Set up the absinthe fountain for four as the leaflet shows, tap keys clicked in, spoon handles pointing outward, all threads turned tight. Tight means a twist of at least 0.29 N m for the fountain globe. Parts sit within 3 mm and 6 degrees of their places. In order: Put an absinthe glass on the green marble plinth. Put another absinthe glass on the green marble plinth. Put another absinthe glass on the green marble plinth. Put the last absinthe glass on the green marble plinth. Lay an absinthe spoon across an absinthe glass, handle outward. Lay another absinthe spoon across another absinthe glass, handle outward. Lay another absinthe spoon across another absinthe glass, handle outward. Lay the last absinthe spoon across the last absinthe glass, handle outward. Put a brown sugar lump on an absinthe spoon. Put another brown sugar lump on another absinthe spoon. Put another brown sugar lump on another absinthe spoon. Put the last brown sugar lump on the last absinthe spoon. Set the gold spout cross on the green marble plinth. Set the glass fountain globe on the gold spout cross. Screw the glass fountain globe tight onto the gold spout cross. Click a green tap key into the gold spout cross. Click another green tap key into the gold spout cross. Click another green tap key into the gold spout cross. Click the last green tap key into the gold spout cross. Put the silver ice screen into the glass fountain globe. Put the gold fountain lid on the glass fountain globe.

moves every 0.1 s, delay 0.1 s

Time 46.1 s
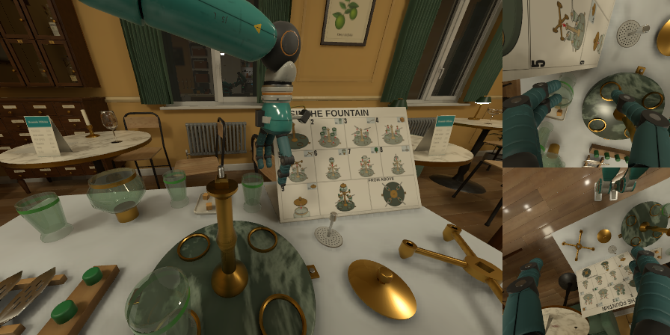C527 R581463263500600500405501532126t500425646i512574647m488574647e623439212 L523542337500600500521500402074t500546646i512455647m488455647e455466311 E519527

hold
hold
hold
hold
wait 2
L496499506500506500500
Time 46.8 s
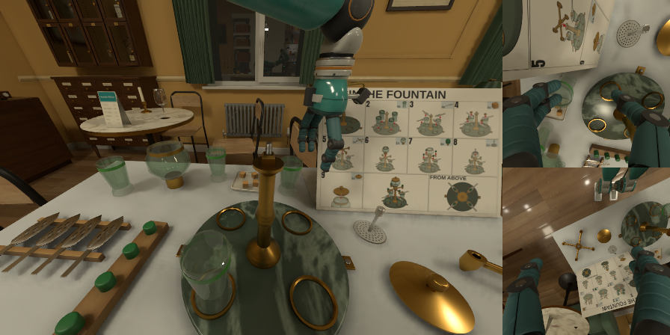C530 R585461254500600499409501541126t500425646i512574647m488574647e621438199 L534541334500600500511500401074t500546646i512455647m488455647e463465315 E525530

L491498513500514500500
L485498521500521500500
L482500526500526500500
L484507523500524500500
L488513517500518500500
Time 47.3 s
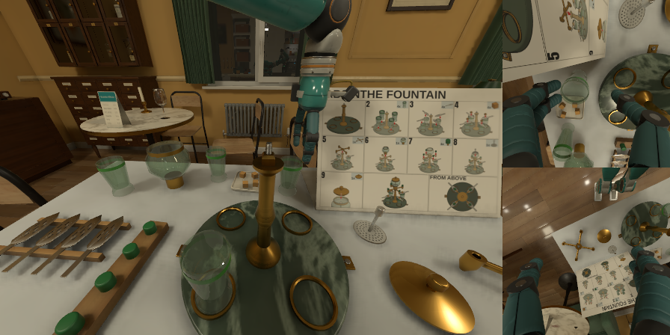C530 R585461254500600500409501541126t500425646i512574647m488574647e621438199 L527541343500600500477500403074t500546646i512455647m488455647e459467316 E525530

L494513509501509500500
L498510503501503500500
L500505500
hold
hold
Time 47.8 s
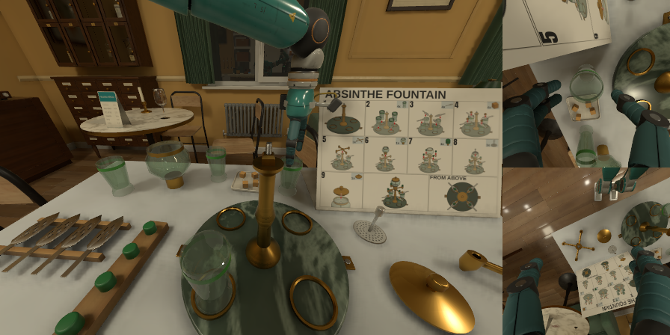C530 R585461254500600500409501541126t500425646i512574647m488574647e621438199 L525546347500600501465500406074t500546646i512455647m488455647e459469316 E525530

hold
hold
L500508500t500495500i500505500m500505500
L500515500
L500519499
L500518500t500495500i500505500m500505500
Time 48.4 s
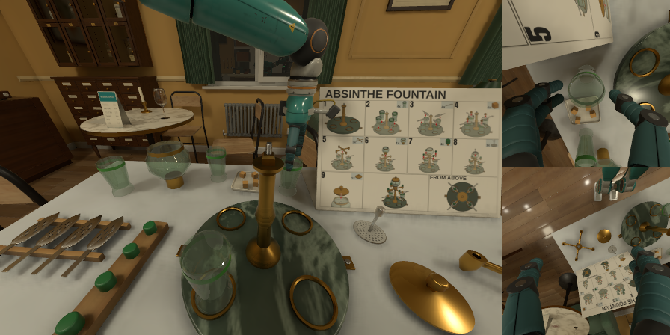C530 R585462254500600499409501541126t500425646i512574647m488574647e621438199 L525551347500600501465500406066t500542646i512459647m488459647e459472316 E525530

L500514500t500495500i500505500m500505500
L500509500i500505500m500505500
Lt500495500i500505500m500505500
L500501500t500495500i500505500m500505500
Lt500495500i500505500m500505500
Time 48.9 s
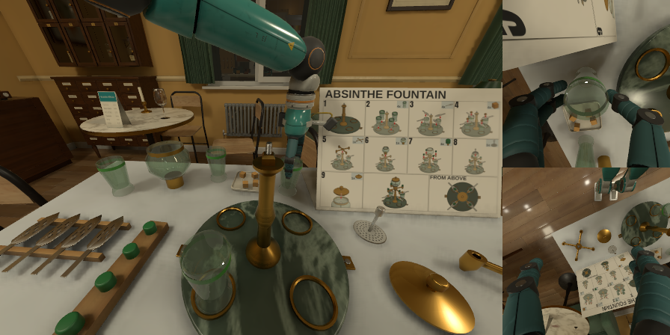C530 R585461254500600500409501541126t500425646i512574647m488574647e621438199 L525556347500600501465500406053t500535646i512466647m488466647e460475316 E525530

Lt500498500i500506500m500505500
Lt500500499i500506500m500505500
Lt500498499i500501499m500501499
Lt500492499i500503499m500504499
Lt500486497i500506498m500507498
Lt500484497i500510498m500510498
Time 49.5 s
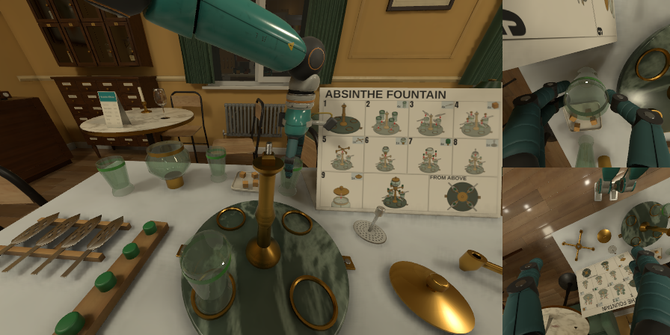C530 R585461254500600499409501541126t500425646i512574647m488574647e621438199 L525556347500600501465500406047t500533645i512469647m488469647e460475316 E525530

L500498499t500486497
L500492497i500511498m500511498
L500486493
L499483480
L498485466499500500500
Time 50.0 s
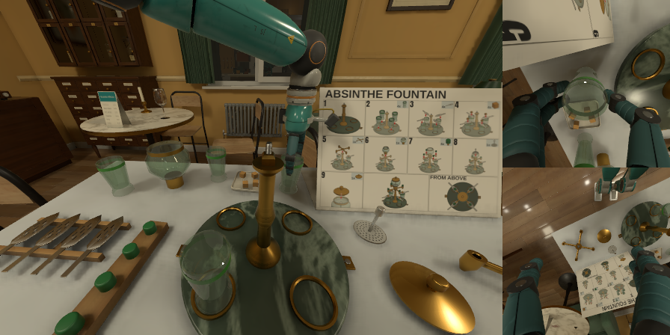C530 R585461254500600500409501541126t500425646i512574647m488574647e621438199 L525552344500600501465501406046t500532645i512469647m488469647e457471317 E525530

L497488458
L497491454
L497493457
L498494463
L498495471e499491500
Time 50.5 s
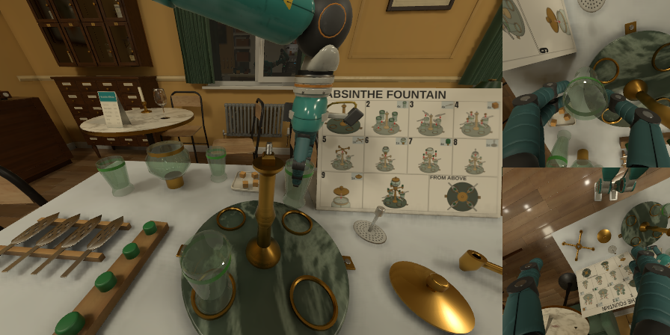C530 R585461254500600499409501541126t500425646i512574647m488574647e621438199 L523546321500600500465500406046t500532645i512469647m488469647e451466318 E525530

L499497479
L500500488
L500504494
hold
hold
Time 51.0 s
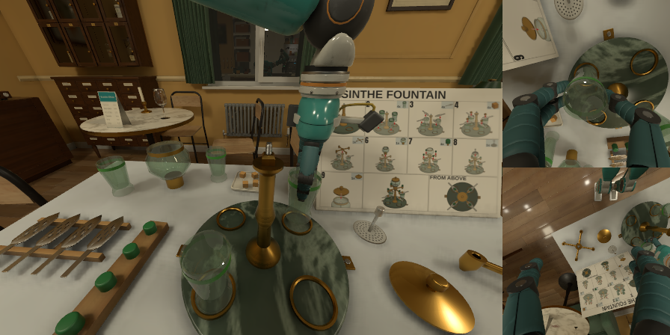C530 R585462254500600499409501541126t500425646i512574647m488574647e621438199 L523546313500600500466500406046t500532645i512469647m488469647e452465318 E525530

hold
hold
hold
L500506500
L500512500501501500500
L499512500
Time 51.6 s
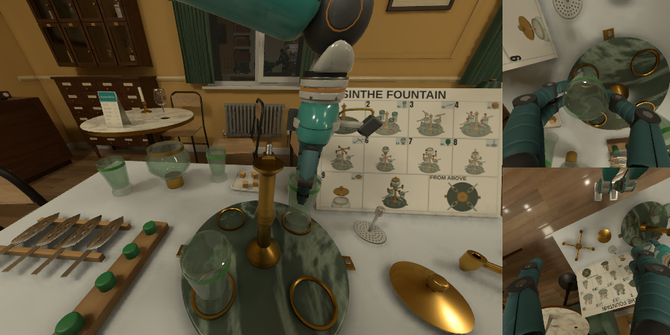C530 R585462254500600499409501541126t500425646i512574647m488574647e621438199 L523549313500600500465500406046t500532645i512469647m488469647e452466318 E525530

L500507500
L500503500
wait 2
Lt500490498i500508498m500508498
Lt500497500i500503500m500503500
Lt500501500i500499500m500499500
L500497500t500502500i500498500m500498500
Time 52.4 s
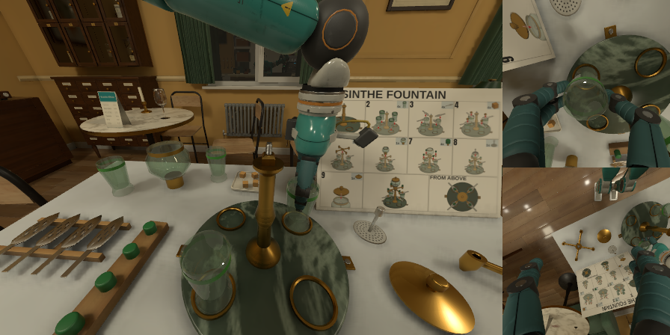C530 R585462254500600499409501541126t500425646i512574647m488574647e621438199 L523551313500600501465501406047t500533646i512469647m488469647e452467318 E525530

L500491500t500503500i500497500m500497500
L499484501t500504500i500496500m500496500
L493482504500499500500t500512500i500488500m500488500
L484485508500498500500t500514499
L472491516500497500500t500509500
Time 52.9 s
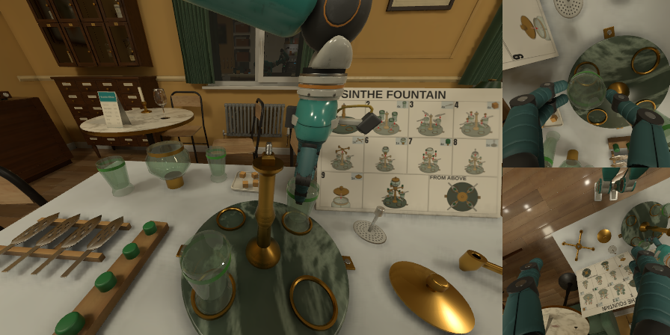C530 R585462254500600500409501541126t500425646i512574647m488574647e621438199 L521545314500600501466501406063t500541646i512461647m488461647e448463318 E525530

L463497523500495500500t500503500
L459500527499494500500t500499500
L459500530499495500500t500498500
L460500532500495500500
L462500534500494501500e472495496
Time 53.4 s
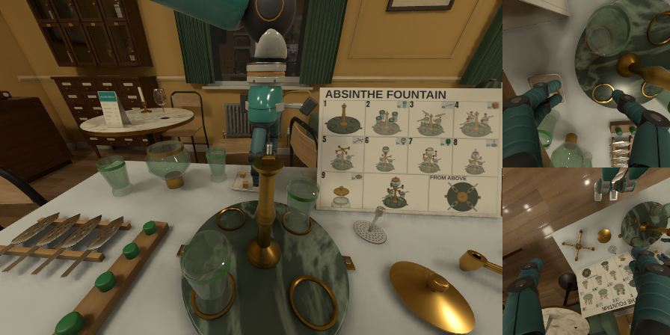C530 R585462254500600499409501541126t500425646i512574647m488574647e621438199 L500543328501600500474500403074t500547646i512455647m488455647e427461318 E525530

L464500537500494501500e477495496
L466500538500495500500
L468500540500495500500
L471499540501495500500
L475500536500495500500
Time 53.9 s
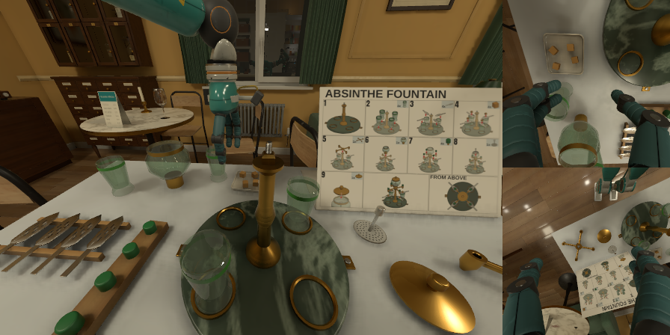C530 R585461254500600500409501541126t500425646i512574647m488574647e621438200 L481543349500600500484500401074t500546646i512455647m488455647e418461316 E525530

L480501532500495500500
L486503524
L490504517501498501500
L495506509
L499507502
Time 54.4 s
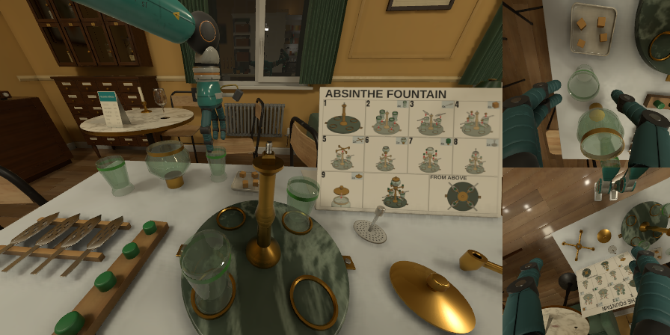C530 R585461254500600499409501541126t500425646i512574647m488574647e621438200 L472544363500600500491500400074t500546646i512455647m488455647e418463316 E525530

L500505500500500500500
hold
hold
hold
hold
L501507499t500495500i500505500m500505500
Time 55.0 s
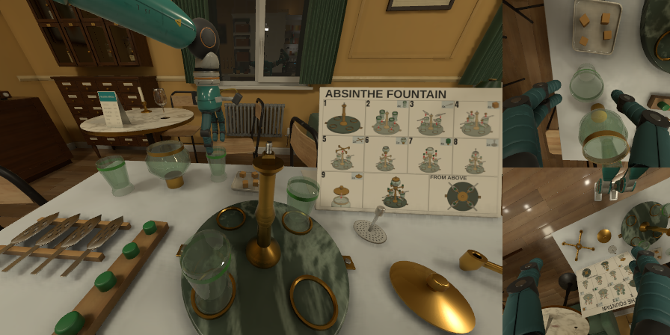C530 R585461254500600499409501541126t500425646i512574647m488574647e621438200 L472546363500600500491500400074t500546646i512455647m488455647e418464317 E525530

L501515499
L501519500
L501518500t500495500i500505500m500505500
L501514499t500495500i500505500m500505500
L500508500t500495500i500505500m500505500
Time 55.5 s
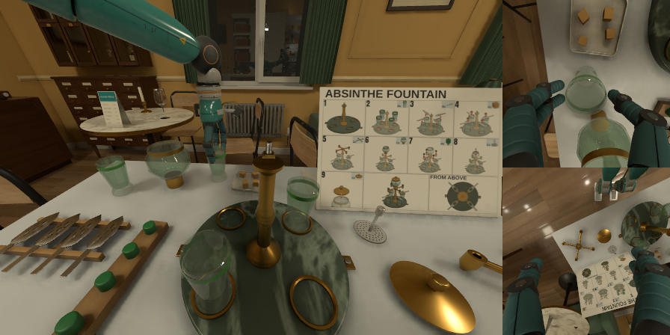C530 R585461254500600499409501541126t500425646i512574647m488574647e621438200 L473554363500600500491500400060t500539646i512462647m488462647e420469317 E525530

L500504500t500495500i500505500m500505500
Lt500495500i500505500m500505500
L500500500t500495500i500505500m500505500
Lt500495500i500505500m500505500
Lt500500499i500505500m500505500
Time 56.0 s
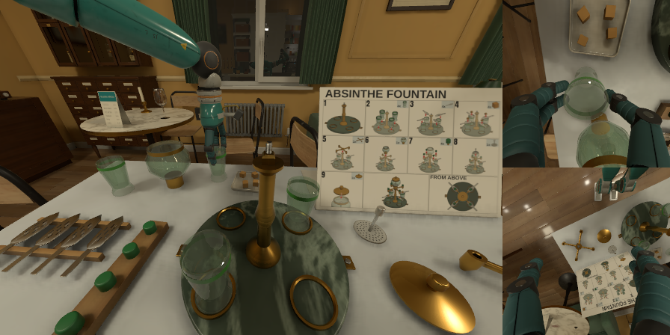C530 R585461254500600499409501541126t500425646i512574647m488574647e621438200 L473555363500600500491500400048t500533646i512469647m488468647e420469317 E525530

Li500506500m500501500
Lt500495499i500503499m500503499
Lt500488498i500504498m500505498
Lt500483497i500507498m500509498
L500498499i500509498m500510498
L501492497i500511498m500512498
